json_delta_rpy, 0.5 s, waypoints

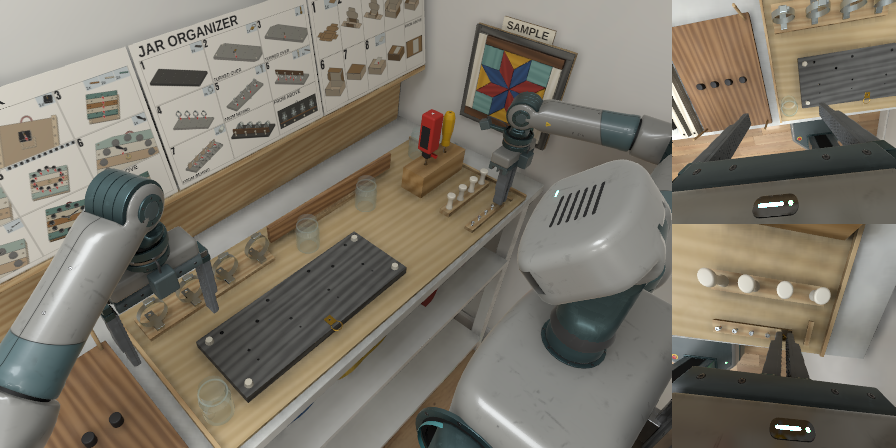R 429 -604 41, 0 0 -100, 0 -100 0, 8. L 516 274 239, 0 0 -100, 0 -100 0, 128. Base. Camera 13 413 887, 52 -51 -68, -70 -71 0

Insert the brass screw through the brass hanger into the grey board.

{"right": {"position": {"x": 4.7, "y": 56.2, "z": 39.3}, "rotation": {"roll": 0.0, "pitch": -0.3, "yaw": 0.0}, "grip": 0.00}, "left": {"position": {"x": -0.2, "y": 0.0, "z": 0.1}, "rotation": {"roll": -0.1, "pitch": -0.1, "yaw": 0.0}}, "base": {"forward": -0.1, "left": 0.0, "turn_left": 0.0}}
